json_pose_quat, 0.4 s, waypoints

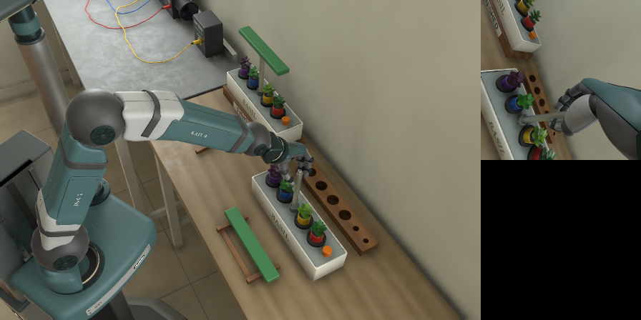R 358 498 209, 32 -2 -95, 14 99 2, 23, tips 15 28 124, 21 65 125, 4 66 126. Base. Camera 661 -203 1154, -37 54 -76, 82 57 0
{"arm": {"position": [0.358, 0.498, 0.209], "rotation": [0.161, 0.074, 0.984, 0.000], "gripper": 0.023, "thumb": [0.015, 0.028, 0.124], "index": [0.021, 0.065, 0.125], "middle": [0.004, 0.066, 0.126]}, "base": [0.000, 0.000, 0.000]}

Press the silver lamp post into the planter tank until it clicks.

{"arm": {"position": [0.358, 0.498, 0.250], "rotation": [0.162, 0.074, 0.984, 0.000], "gripper": 0.014, "thumb": [0.015, 0.036, 0.122], "index": [0.021, 0.061, 0.124], "middle": [0.004, 0.063, 0.125]}}
